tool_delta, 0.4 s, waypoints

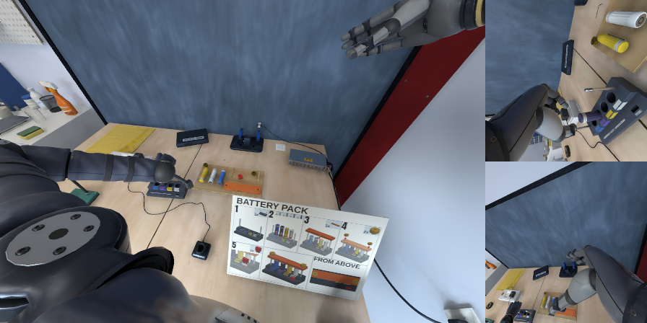R 211 72 386, -78 57 24, 29 0 96, 96, tips 15 -12 123, 21 106 124, 4 106 125, -13 107 122, -28 104 102. L -353 552 476, -66 74 14, -16 4 -99, 22, tips 15 -21 124, 15 -73 126, 6 -44 74, -10 -40 66, -22 -40 58. Base. Head 29 46. Camera 682, 0 72 70, 100 0 0

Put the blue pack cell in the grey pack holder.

R500500500 L496479427526505531499t499499500i500500500m499500500r500500500l501501501 B500500500
